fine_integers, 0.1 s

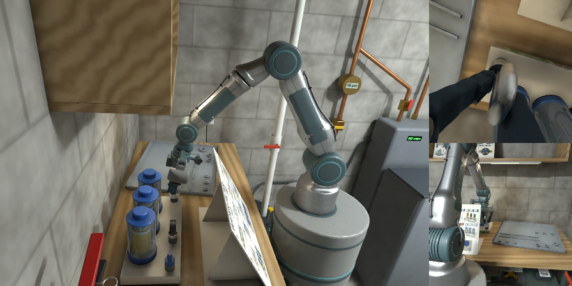R 528 221 90, 18 9 -98, -47 88 -1, 11. Base. Camera 51 1014 720, 34 -84 -42, -91 -40 7
52763,22105,8978,-7174,28528,640,1103,0,0,0

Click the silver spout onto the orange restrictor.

52745,22112,9308,-7184,28567,715,0,-7,-12,-4
